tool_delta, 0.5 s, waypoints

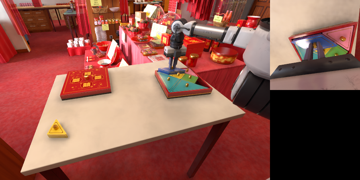R 219 371 710, 0 100 -1, 99 0 16, 14. Base. Camera 441, -1 61 79, 100 1 0

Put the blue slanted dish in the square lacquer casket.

R500499520500500500486 B499500500
